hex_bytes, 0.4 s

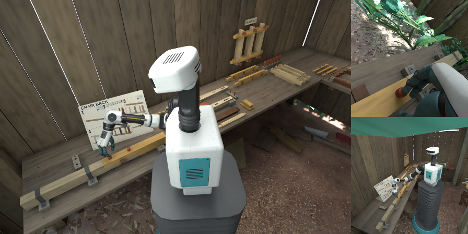R -430 895 756, 0 100 -2, -45 -2 -89, 29, tips 15 25 124, 24 67 124, 6 69 125, -10 40 66, -22 39 60. Base. Camera 1019, -4 65 76, 100 6 0

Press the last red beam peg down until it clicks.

8107F6851800800800AE78008008007FC816813800800800800800800800800800800800800
